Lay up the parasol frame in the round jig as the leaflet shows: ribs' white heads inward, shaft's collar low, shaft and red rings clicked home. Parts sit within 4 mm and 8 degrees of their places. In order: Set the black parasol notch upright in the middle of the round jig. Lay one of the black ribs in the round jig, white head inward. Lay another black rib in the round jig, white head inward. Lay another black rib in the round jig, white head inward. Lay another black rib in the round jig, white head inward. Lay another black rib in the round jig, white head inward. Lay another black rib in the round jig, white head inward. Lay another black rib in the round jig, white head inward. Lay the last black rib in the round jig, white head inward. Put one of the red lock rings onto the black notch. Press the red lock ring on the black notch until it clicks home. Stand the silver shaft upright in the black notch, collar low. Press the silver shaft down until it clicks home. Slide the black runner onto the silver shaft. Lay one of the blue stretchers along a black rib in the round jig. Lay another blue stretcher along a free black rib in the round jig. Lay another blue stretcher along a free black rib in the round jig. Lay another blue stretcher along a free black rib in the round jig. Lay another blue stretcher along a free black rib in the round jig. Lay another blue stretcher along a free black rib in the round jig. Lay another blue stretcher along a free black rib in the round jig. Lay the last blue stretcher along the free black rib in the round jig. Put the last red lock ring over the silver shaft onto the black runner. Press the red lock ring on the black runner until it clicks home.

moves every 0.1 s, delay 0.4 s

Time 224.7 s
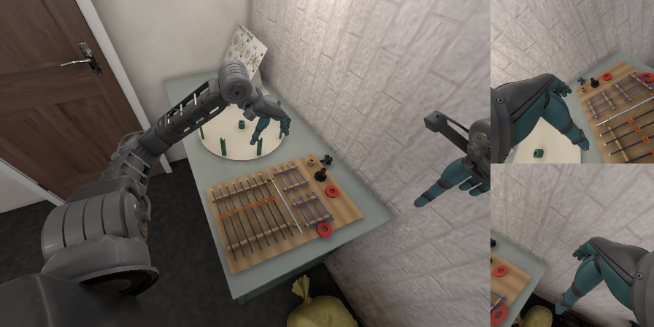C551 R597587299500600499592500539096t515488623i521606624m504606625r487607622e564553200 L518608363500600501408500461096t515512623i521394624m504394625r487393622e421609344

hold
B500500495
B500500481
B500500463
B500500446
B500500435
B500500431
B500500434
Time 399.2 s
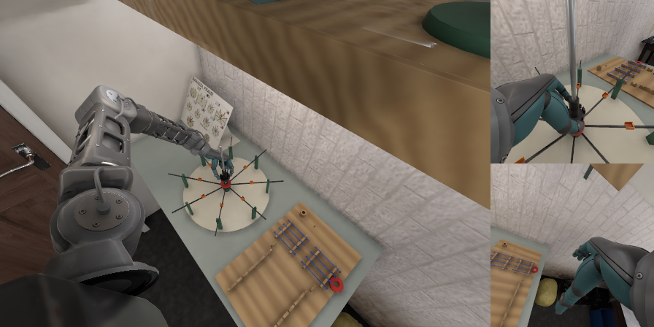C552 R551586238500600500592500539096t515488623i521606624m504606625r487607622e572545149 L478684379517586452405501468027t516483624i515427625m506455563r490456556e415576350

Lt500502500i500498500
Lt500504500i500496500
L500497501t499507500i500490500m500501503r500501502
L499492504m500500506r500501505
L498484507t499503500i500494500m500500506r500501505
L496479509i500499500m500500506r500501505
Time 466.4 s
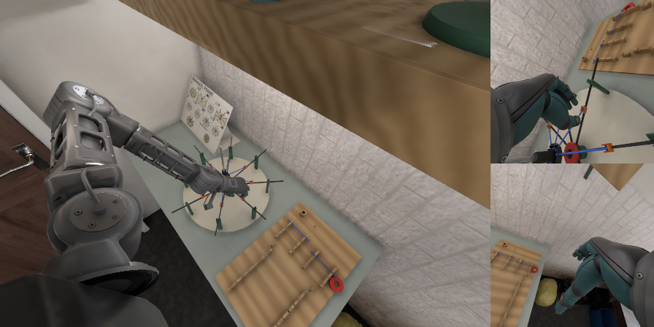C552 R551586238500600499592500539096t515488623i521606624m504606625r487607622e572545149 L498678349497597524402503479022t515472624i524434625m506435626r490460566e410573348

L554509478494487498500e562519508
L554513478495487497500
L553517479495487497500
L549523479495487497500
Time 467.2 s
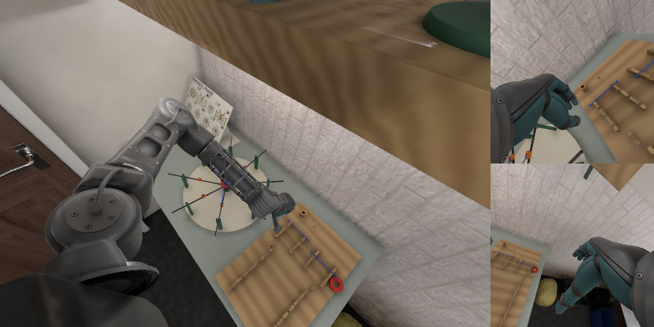C552 R551586238500600499592500539096t515488623i521606624m504606625r487607622e572545149 L541685330497600505417500444022t515472624i524434625m506435626r490460566e457591354

L512521495
L506511499
hold
hold
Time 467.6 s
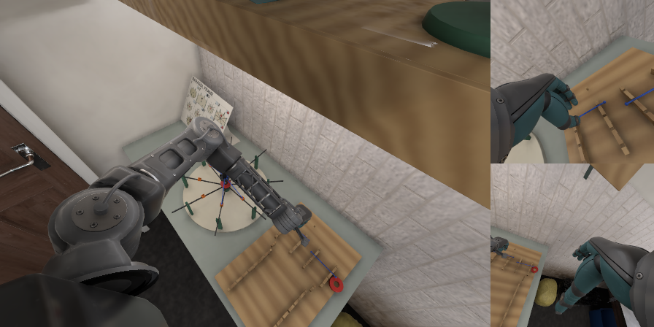C552 R551586238500600499592500539096t515488623i521606624m504606625r487607622e572545149 L556698323499600499425499434022t515471624i524434625m506435626r490460566e472601347

L500500500
hold
hold
hold
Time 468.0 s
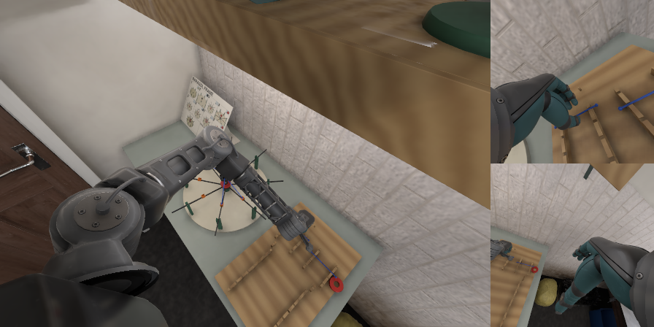C552 R551586238500600500592500539096t515488623i521606624m504606625r487607622e572545149 L558703323500600500426500433022t515471624i524434625m506435626r490460566e475603345

hold
L500506500t500495500i500505500m500506499
L499511500499500500500
L499513499t500495500i500505500m500506500
L500509500t500495500i499505500m500505500
L501505500t500496500i500505500m500505500
Lt500495500i500505500m500505500
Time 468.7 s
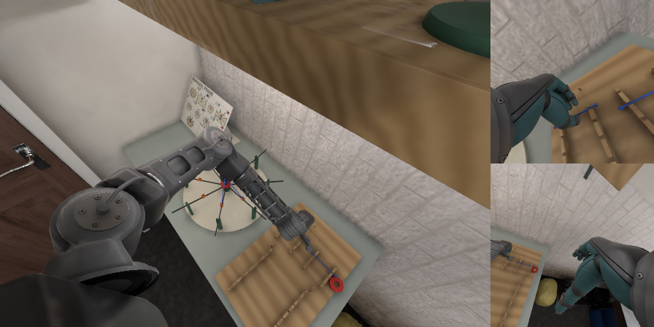C552 R551586238500600500592500539096t515488623i521606624m504606625r487607622e572545149 L558705322500600499426500433015t515468624i524438625m506439625r490460566e475604345

L500501500t500495500i500505500m500505500
Lt500495500i500505500m500505500
L500501500t500498499i499501499m500501499
Lt501495498i499501499m500502498r500500498
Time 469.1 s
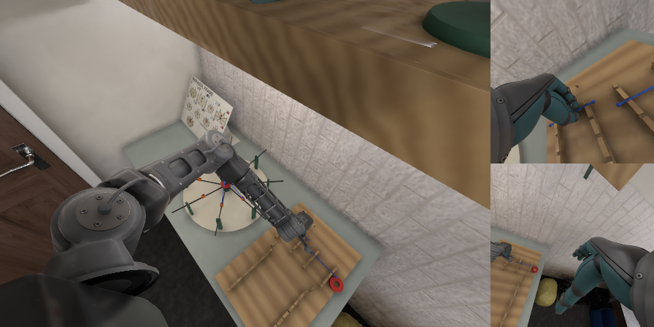C552 R551586238500600500592500539096t515488623i521606624m504606625r487607622e572545149 L558707322500600499426499433004t515463625i524444625m506445625r490460566e475605344

Lr500500497
Lt501493499i500502500m500504499
Li500503500r500500497
hold
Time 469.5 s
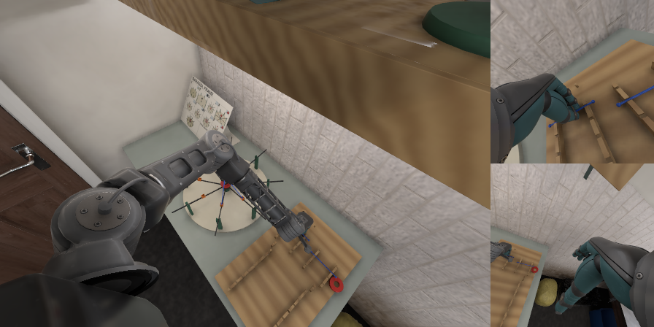C552 R551586238500600500592500539096t515488623i521606624m504606625r487607622e572545149 L558708322500600499426500433001t515462625i523446625m506446626r490460566e475605344

hold
L500496500t501494498m499504498r500499499
L499492500
L498487501
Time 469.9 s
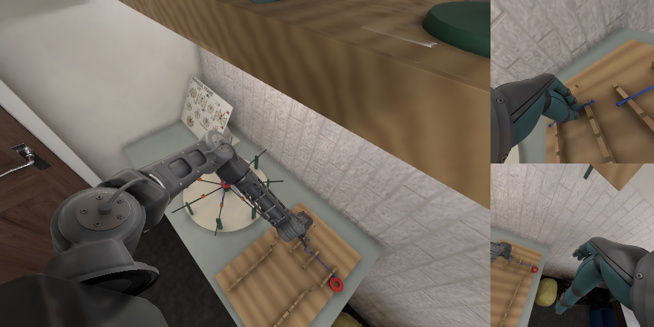C552 R551586238500600500592500539096t515488623i521606624m504606625r487607622e572545149 L558707322500600499426500433000t515462625i524447626m507447626r490460562e475605344

L496482501
L490470504500498500500e486482512
L482460505499496499500e477477516
L470455508498494498500e464474519
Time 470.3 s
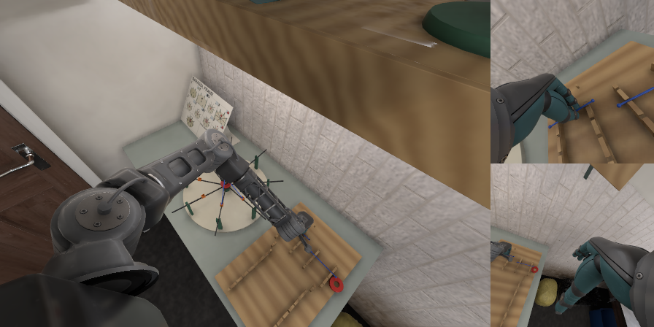C552 R551586238500600500592500539096t515488623i521606624m504606625r487607622e572545149 L558705322500600499426500433000t515462625i524447626m506447626r490459561e474604345

L461457509497492497500e454475518
L453462511496490497500e447476514
L448468512496489496500e443477509
L443476513497489496500
